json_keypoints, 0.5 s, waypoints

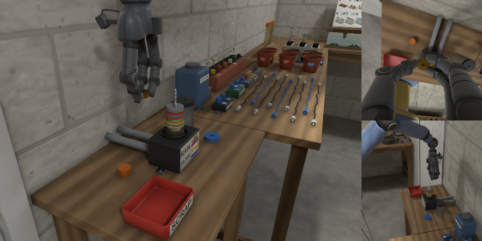R 721 136 206, 2 -4 -100, 46 -89 4, 17, tips 0 -20 176, 15 20 178, -15 19 178. Camera 272 492 398, 61 -67 -42, -73 -68 2
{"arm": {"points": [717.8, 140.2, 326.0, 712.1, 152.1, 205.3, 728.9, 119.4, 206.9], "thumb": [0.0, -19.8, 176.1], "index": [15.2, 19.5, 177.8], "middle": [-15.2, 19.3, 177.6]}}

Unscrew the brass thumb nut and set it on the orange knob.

{"arm": {"points": [736.1, 186.2, 242.7, 740.7, 191.0, 122.4, 730.2, 172.6, 123.2], "thumb": [0.0, -12.6, 173.3], "index": [15.2, 13.5, 175.8], "middle": [-15.2, 13.2, 175.6]}}
